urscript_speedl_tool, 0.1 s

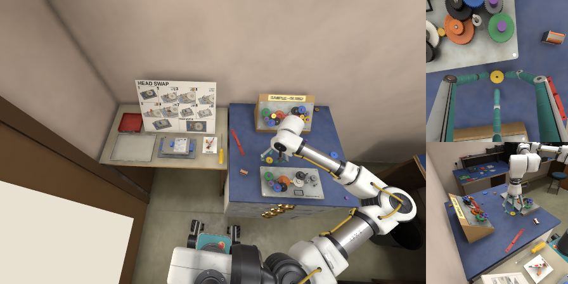R 295 882 380, 0 100 0, -75 0 67, 45, tips 0 -29 199, 25 15 200, -25 15 200. Base. Camera 908, 0 88 48, 100 1 0

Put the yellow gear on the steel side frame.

speedl(in_tool([0.003, 0.000, 0.049, 0.00, 0.00, 0.00]), a=5)
rq_move(189)
set_thumb([0.000, 0.000, 0.000])
set_index([0.000, 0.000, 0.000])
set_middle([0.000, 0.000, 0.000])
set_base([0.000, 0.000, 0.00])
